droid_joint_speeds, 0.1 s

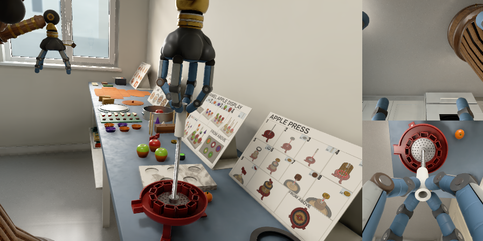R joints 78 90 -83 110 93 -97 74, 582 -489 342, 0 0 -100, 74 -67 0, 19, tips 0 -18 178, 19 0 179, 0 20 179, -20 0 178. L joints -49 -66 102 139 83 -115 138, 216 600 287, 0 0 -100, 71 -71 0, 195, tips 0 110 179, 110 0 179, 0 -110 179, -110 0 179. Torso joints 450. Base. Camera 341 -1059 479, 38 88 -28, 93 -36 9

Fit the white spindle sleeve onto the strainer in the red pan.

[0.01, -0.04, -0.04, 0.01, -0.05, 0.02, -0.01, 0.98, 0.000, 0.000, 0.000, 0.000, 0.000, 0.000, 0.000, 0.000, 0.000, 0.000, 0.000, 0.000, 0.00, 0.00, 0.00, 0.00, 0.00, 0.00, 0.00, 0.00, 0.000, 0.000, 0.000, 0.000, 0.000, 0.000, 0.000, 0.000, 0.000, 0.000, 0.000, 0.000, 0.000, 0.000, 0.000, 0.00]
